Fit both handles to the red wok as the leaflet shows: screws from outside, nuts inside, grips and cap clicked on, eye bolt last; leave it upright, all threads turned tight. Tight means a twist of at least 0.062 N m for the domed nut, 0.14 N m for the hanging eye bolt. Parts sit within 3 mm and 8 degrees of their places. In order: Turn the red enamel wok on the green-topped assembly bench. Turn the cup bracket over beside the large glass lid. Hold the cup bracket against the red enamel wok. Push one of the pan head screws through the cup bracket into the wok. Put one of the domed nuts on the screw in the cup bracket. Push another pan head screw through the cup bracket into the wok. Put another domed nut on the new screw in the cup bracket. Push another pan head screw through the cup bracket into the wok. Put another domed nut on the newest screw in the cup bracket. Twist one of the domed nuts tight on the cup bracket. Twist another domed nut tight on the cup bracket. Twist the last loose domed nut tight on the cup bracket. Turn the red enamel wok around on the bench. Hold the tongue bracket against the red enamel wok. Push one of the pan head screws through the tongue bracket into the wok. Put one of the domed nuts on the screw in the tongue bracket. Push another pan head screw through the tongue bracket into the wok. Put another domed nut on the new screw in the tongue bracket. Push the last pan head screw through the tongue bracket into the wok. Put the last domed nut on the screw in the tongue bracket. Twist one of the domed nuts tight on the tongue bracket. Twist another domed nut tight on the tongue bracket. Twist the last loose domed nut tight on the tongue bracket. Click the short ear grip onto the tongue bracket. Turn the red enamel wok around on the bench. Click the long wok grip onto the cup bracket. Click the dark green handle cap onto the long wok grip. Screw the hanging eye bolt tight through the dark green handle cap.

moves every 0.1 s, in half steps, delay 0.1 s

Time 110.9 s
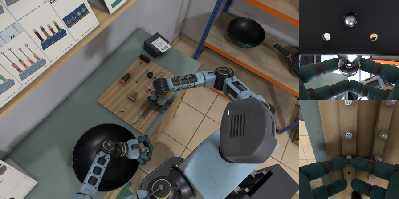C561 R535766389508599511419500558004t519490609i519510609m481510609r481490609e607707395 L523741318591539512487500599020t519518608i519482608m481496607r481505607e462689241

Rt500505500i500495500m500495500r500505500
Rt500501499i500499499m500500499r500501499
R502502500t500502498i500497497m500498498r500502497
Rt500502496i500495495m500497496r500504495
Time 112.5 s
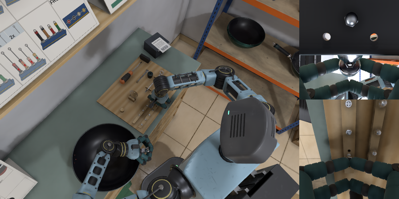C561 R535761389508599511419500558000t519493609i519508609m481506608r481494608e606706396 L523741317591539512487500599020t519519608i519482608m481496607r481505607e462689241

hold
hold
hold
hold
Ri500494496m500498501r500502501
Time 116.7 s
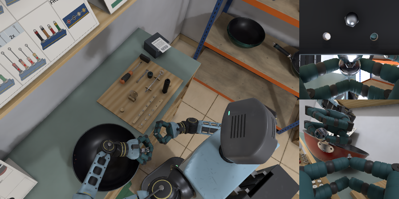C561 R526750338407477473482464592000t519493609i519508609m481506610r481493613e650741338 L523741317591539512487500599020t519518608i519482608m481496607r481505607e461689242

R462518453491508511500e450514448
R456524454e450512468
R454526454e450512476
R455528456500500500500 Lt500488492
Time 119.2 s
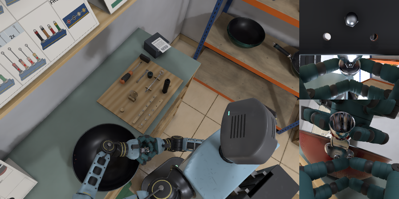C561 R508756322407469478489468594000t519493609i519508609m481506610r481493613e630746322 L523741317591539512487500599020t519518608i519482608m481496607r481505607e461689242

R500500500
R498500500
R496500500
R496498500
hold
R498496498
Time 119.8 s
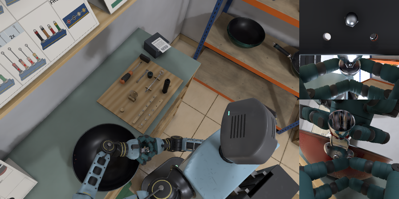C561 R507756322407469478489468594000t519493609i519508609m481506610r481493613e629746322 L523741317591539512487500599020t519518608i519482608m481496607r481505607e461689242

R498496498
R498496498
R498498498
R498498498
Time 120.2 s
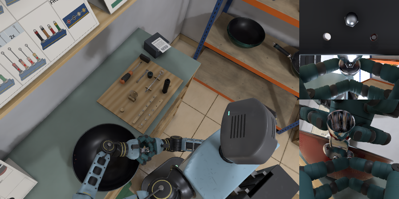C561 R506755322407469478489468594000t519493609i519508609m481506610r481493613e628746322 L523741317591539512487500599020t519518608i519482608m481496607r481505607e461689242

R496498498
R496496498
hold
R498496498
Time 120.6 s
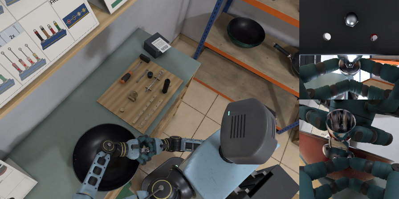C561 R506755322407469478489468594000t519493609i519508609m481506610r481493613e628746322 L523741317591539512487500599020t519518608i519482608m481496607r481505607e461689242

hold
hold
hold
Lt500490494i500514491m500511491r500488491
Lt500497498i500505497m500504497r500496497
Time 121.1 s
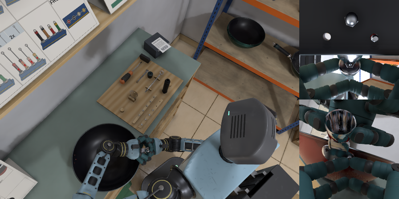C561 R505755321407469478489468594000t519493609i519508609m481506610r481493613e627746322 L523741317591539512487500599020t519518608i519482608m481496607r481505607e461689242

Lt500501500i500499500m500499500r500501500
Lt500503500i500497500m500497500r500503500
Lt500505500i500496500m500495499r500505499
Lt500513507i500487507m500480503r500519503
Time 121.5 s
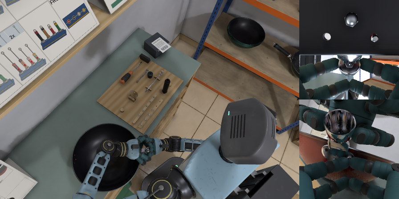C561 R505755321407469478489468594000t519493609i519508609m481506610r481493613e627746322 L523741317591539512487500599023t519520608i519480608m481494608r481507608e461689242

Lt500511507m500481504
Lt500503502i500496502r500515503
Lm500492502
hold
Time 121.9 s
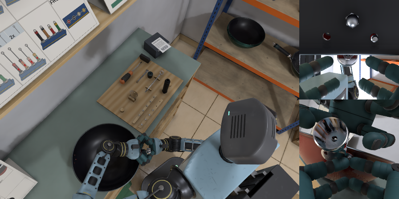C561 R505755321407469478489468594000t519493609i519508609m481506610r481493613e627746322 L523741317591539512487500599045t519531614i519470614m481476611r481524611e461689242

Li500501499
Lm500499500r500501501
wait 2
L500498498
L496496498
L488492497
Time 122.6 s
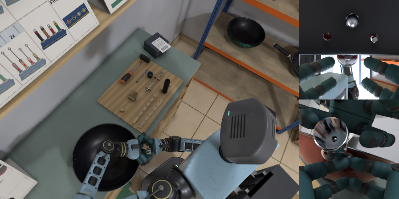C561 R505755321407469478489468594000t519493609i519508609m481506610r481493613e627746322 L523741317591539512487500599039t519528612i519472612m481473612r481528612e461689242

L478488496
L470486496
R500498500 L470486496
R496496500 L476486496
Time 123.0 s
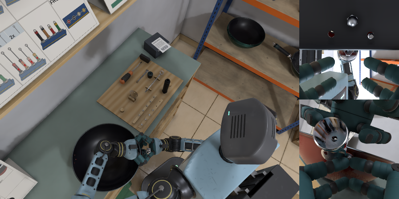C561 R505755321407469478489468594000t519493609i519508609m481506610r481493613e627746322 L521740317591539512487500599039t519528612i519472612m481473612r481528612e462688240

L486490499
hold
hold
hold
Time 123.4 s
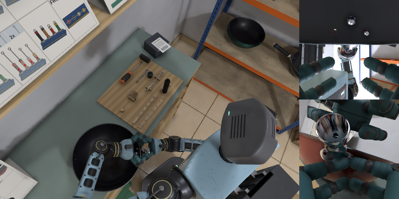C561 R504755321407469478489468594000t519493609i519508609m481506610r481493613e627746322 L517738317591539512486500599039t519528612i519472612m481473612r481528612e462688239

L502500498
hold
hold
L502496520499506508500t500493497i500507497m500507497r500493497
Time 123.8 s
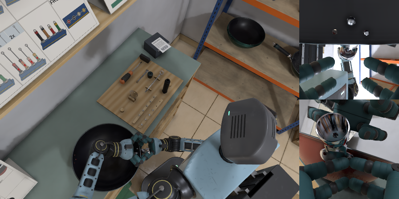C561 R504754321407469478489468594000t519493609i519508609m481506610r481493613e627746322 L517738316591539512487500599039t519528612i519472612m481473612r481528612e462688239

L500494544499512518500t500491497i500509497m500509497r500491497
L500494578498522530500t500491498i500509498m500509498r500491498
L500494600499528542500t500494499i500506499m500506499r500494499
L501500614500530550500t500495500i500506500m500505500r500494500e481500655
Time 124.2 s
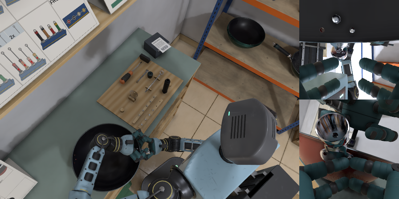C561 R504754321407469478489468594000t519493609i519508609m481506610r481493613e627746322 L516738322589546507492500600024t519520610i519480610m481480610r481520610e460689246

L503506617502530554500t500498499i500502499m500502499r500498499e493486662
L503516615503526558500t500495497i500508495m500509495r500491495
L503526609505524561500t500498499i500504498m500504498r500496498
L502538604509520561500t500494497i500509495m500508495r500491495
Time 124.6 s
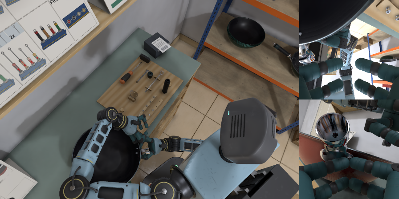C561 R504754321407469478489468594000t519493609i519508609m481506610r481493613e627746322 L515739340573568492510501600014t519515608i519485608m481485608r481515608e458689271

L502546600511518561500t500499501i500501501m500501501r500499501
L502552596515516561500t500501502i500497503m500497503r500503503
L503554593517514562500
L504550579516512553500
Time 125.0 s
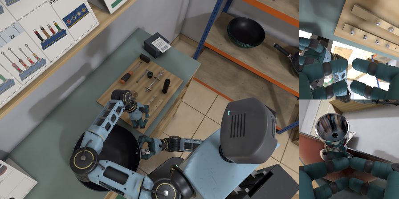C561 R504754321407469478489468594000t519493609i519508609m481506610r481493613e627746321 L515747356546588489521502598006t519512608i519489607m481489607r481510607e463685292

L503542560515510541500
L501526536510506527500r500501500
hold
hold
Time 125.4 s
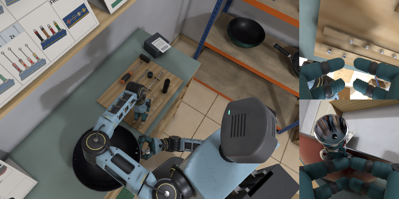C561 R504754322408469478489468594000t519493609i519508609m481506610r481493613e627746321 L514754367524597493526501596011t519514609i519486609m481486609r481514609e470684304

L502502500
hold
hold
L500508500500496500500
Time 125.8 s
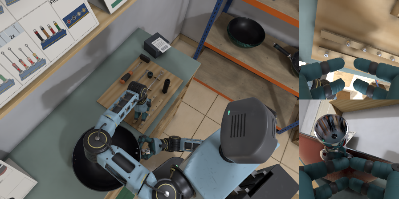C561 R504754322408469478489468594000t519493609i519508609m481506610r481493613e627746322 L514755368520598494527500596011t519514609i519486609m481486609r481514609e470684305

L500518500500490500500
L500536500502482500500
L500548500502476500500
L500550500502476502500
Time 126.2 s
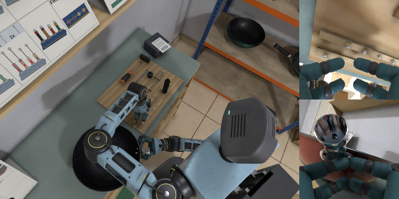C561 R504754322408469478489468594000t519493609i519508609m481506610r481493613e627746322 L514757368520598495523500597011t519514609i519486609m481486609r481514609e470685305

L500546500500480502500
L500532500
L502520500
hold
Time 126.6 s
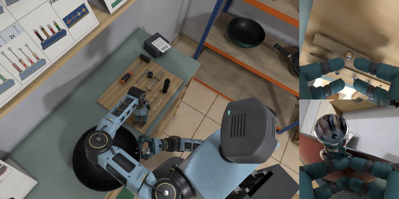C561 R504754322408469478489468594000t519493609i519508609m481506610r481493613e627746322 L514764369520598497512500599011t519514609i519486609m481486609r481514609e471688305

hold
L500502498
L500500498
hold
hold
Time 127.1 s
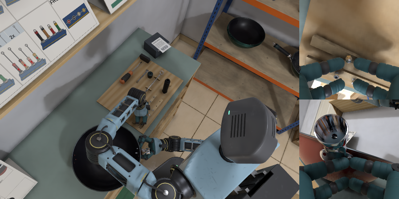C561 R504754322408469478489468594000t519493609i519508609m481506610r481493613e627746322 L514766369520598498511500599011t519514609i519486609m481486609r481514609e471689305

hold
hold
L500496498
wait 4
Lt500495500i500505500m500505500r500495500
hold
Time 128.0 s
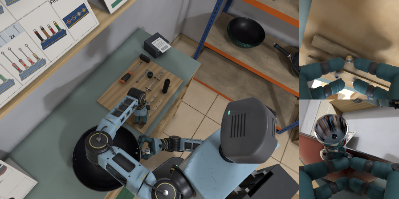C561 R504754322408469478489468594000t519493609i519508609m481506610r481493613e627746322 L514766369520598498511500599011t519514609i519486609m481486609r481514609e471689304

Lt500495500i500505500m500505500r500495500
Lt500495500i500505500m500505500r500495500
Lt500497500i500503500m500505500r500495500
Lt500499500i500501500m500501500r500499500
